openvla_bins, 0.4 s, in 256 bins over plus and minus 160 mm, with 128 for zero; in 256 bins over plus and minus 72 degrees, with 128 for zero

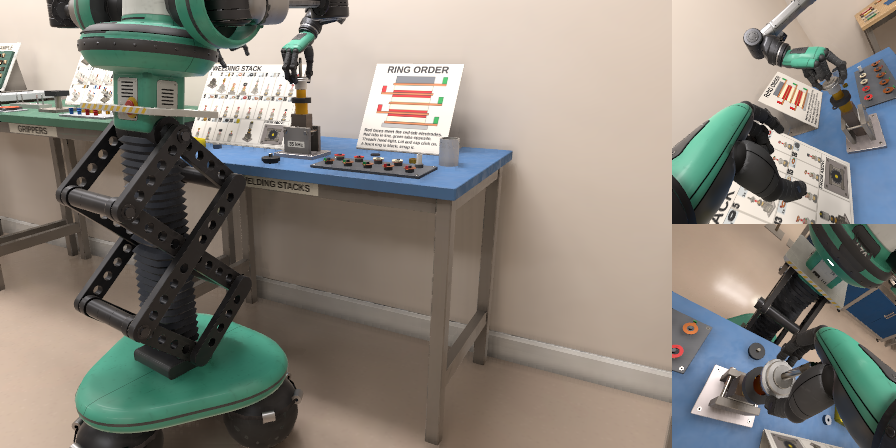R -105 -430 1615, 1 96 29, -62 24 -75, 47, tips 16 15 124, 24 77 126, 6 77 125, -10 40 59, -21 40 54. L -322 -530 1739, 43 88 21, -89 38 24, 47, tips 15 -4 125, 15 -90 125, 7 -43 74, -10 -40 66, -22 -39 60. Base. Camera 1049, -1 -95 -30

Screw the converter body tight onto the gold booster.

128 128 129 129 197 149 84 129 136 126 128 124 127 128 125 127 127 129 126 128 129 127 128 128 128 128 128 128 127 128 128 128 128 128 128 128 128 128 128 128 128 128 128 128 128 128 128
